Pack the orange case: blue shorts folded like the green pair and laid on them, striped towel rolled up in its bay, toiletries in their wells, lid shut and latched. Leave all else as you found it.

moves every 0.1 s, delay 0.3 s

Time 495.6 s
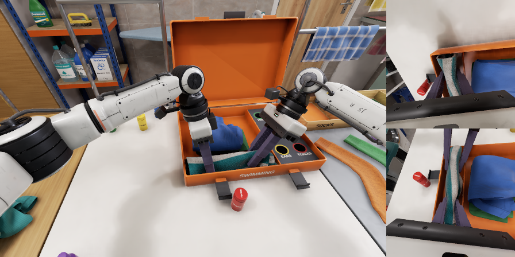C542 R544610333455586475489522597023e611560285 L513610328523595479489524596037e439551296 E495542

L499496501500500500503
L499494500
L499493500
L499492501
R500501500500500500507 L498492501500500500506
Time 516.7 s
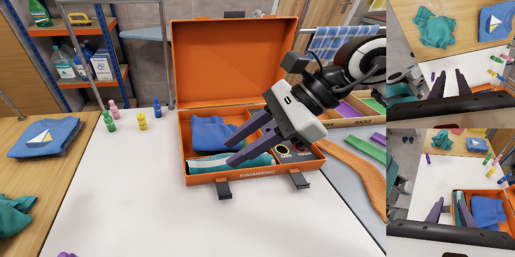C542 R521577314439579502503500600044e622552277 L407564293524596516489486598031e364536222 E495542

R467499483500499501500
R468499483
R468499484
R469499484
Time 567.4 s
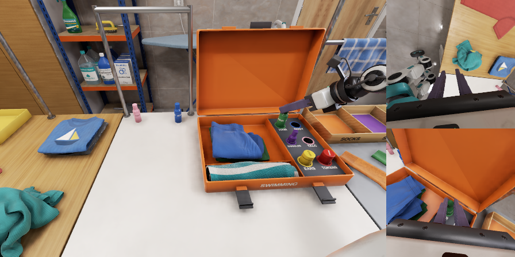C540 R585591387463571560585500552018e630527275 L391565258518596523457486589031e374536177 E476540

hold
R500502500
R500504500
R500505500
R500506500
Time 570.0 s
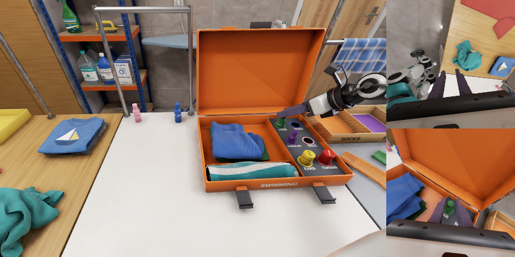C540 R585596386463571560585500552032e630528276 L391565258518596523457486589031e374536177 E476540

R505487491
hold
hold
R500501500
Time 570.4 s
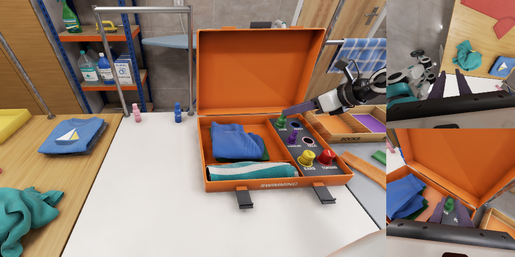C540 R587591383463571561585500552032e631523271 L391565258518596523457486589031e374536177 E476540

hold
R494494498
R484483496500502500500
R477479494500503500500e499492497
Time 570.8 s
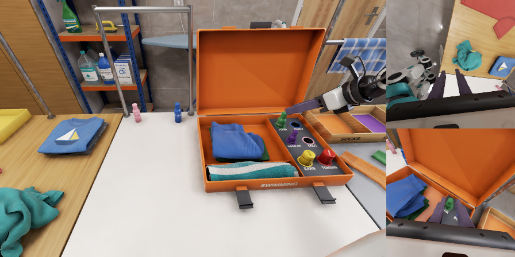C540 R588588381463571560585500552032e631522270 L391565258518596523457486589031e374536177 E476540

R474481495500503500500
R473487497500503500500
R471494498500503500500
R469498499500503500503
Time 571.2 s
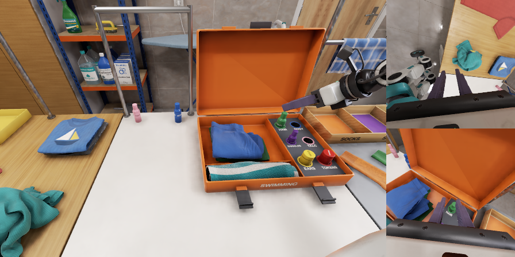C540 R582583380465571561587500550032e631520269 L391565258518596523457486589031e374536177 E476540

R468499500500502501500
R467500500500502501500
R467500499500503500500
R466499500500503500500
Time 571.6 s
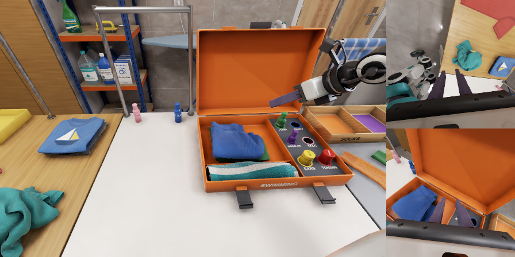C540 R569579379468571563589499546032e630519273 L391565258518596523457486589031e374536177 E476540

R466499500500503500500
R467500500500504501500e481557531
R466499501500504501500
R465499500500503500500
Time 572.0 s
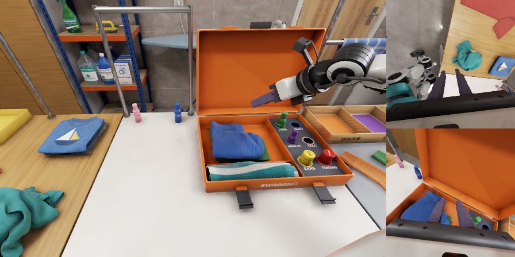C540 R554579378470571564591500542035e628533283 L391565258518596523457486589031e374537177 E476540

R465500500500503500500
R466500500500503500500
R467499500500503500500
R468499500501502500503
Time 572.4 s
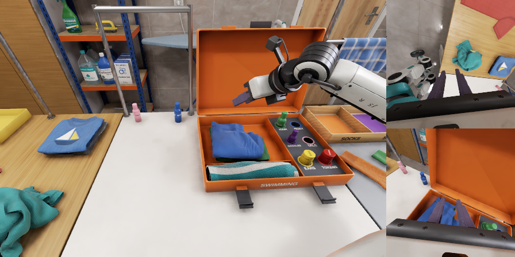C540 R541578379473571565593501538035e617555297 L391564258518596523457486589031e374536177 E476540

R469500501501502500500
R470501501500503500500
R471500501500503500500
R473500502500503500500
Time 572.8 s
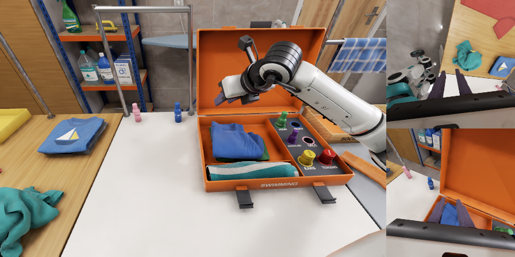C540 R524578379476571567594500533035e602564308 L391564258518596523457486589031e374536177 E476540

R475502504500503500500
R476504507500502500500
R476506510500502500500
R476508513500502500500
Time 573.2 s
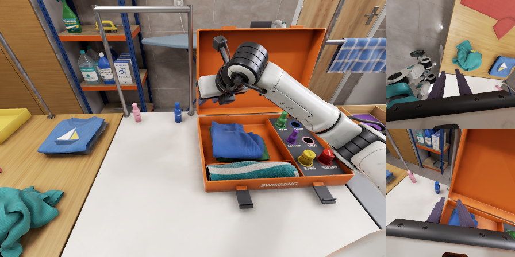C540 R511578379480571568596500529038e588567315 L391564258518596523457486589031e374536177 E476540

R477511515500502500500
R478512517501502501500
R479513519501502501500e481496504
R479513520500502500500e482492505
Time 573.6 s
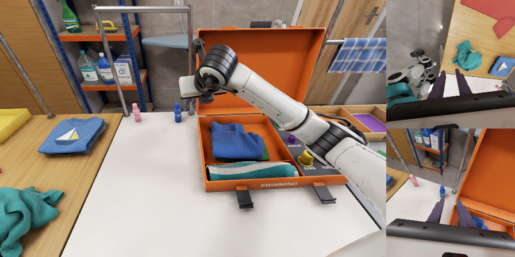C540 R500581384483571568597500525038e575568319 L391564258518596523457486589031e374536177 E476540

R480513521500502500500e481492505
R485510516e487495503
R494504507e496497501
R499500501501500501500
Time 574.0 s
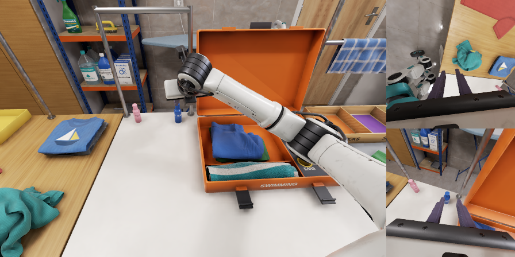C540 R491587392485571569598500522038e566567321 L391565258518596523457486589031e374536177 E476540

hold
hold
hold
R499506506
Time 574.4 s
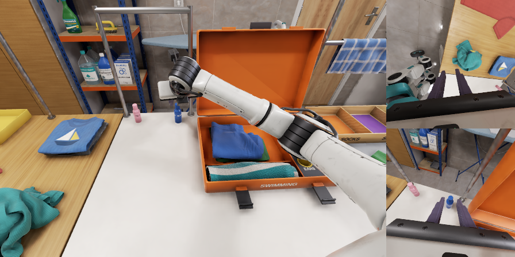C540 R487589396486571569598500521038e562566322 L391565258518596523457486589031e374536177 E476540

R498511511
R497513512e498498501
R498511510500500500497e500493503
R499509509e499495502
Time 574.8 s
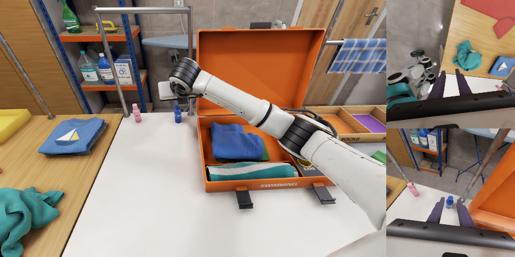C540 R487591397485570569598500521038e562566322 L391565258518596523457486589031e374536177 E476540

R499508509
R498507507
R498506505500500500497
R499504503
